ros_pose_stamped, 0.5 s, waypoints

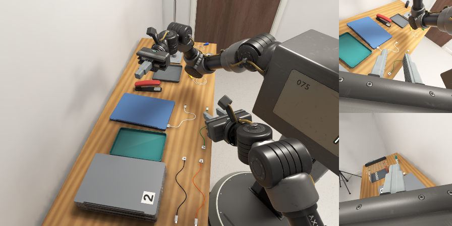R 430 -440 353, 89 45 -7, 45 -89 -4, 0. L 322 -191 309, -29 -85 -45, -96 28 8, 32. Camera 696 115 794, -40 -57 -72, -82 58 0
right_pose: {position: {x: 0.4301, y: -0.4402, z: 0.3534}, orientation: {x: -0.714, y: -0.158, z: -0.660, w: 0.171}}
right_gripper: {position: 0.0000}
left_pose: {position: {x: 0.3217, y: -0.1912, z: 0.3092}, orientation: {x: 0.526, y: -0.669, z: 0.286, w: 0.441}}
left_gripper: {position: 0.0321}

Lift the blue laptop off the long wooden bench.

right_pose: {position: {x: 0.4300, y: -0.4401, z: 0.3535}, orientation: {x: -0.714, y: -0.159, z: -0.660, w: 0.172}}
left_pose: {position: {x: 0.2657, y: -0.2498, z: 0.1238}, orientation: {x: 0.371, y: -0.860, z: 0.138, w: 0.323}}
